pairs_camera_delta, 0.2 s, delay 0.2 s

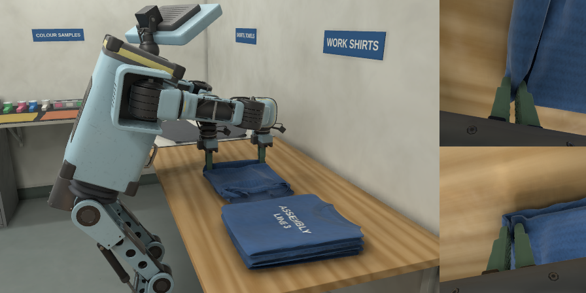R 174 58 1612, 1 95 31, 30 29 -91, 7. L -44 80 1547, 0 96 29, 29 28 -91, 8. Base. Camera 588, -1 -95 -30

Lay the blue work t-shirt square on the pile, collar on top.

R: position x=+12 y=-29 z=-48 rotation rx=+0.0 ry=+0.0 rz=+0.1 grip=-1 | L: position x=+12 y=-29 z=-47 rotation rx=-0.1 ry=+0.0 rz=+0.0 grip=-2 | base forward=+0 left=+0 turn_left=+0.0
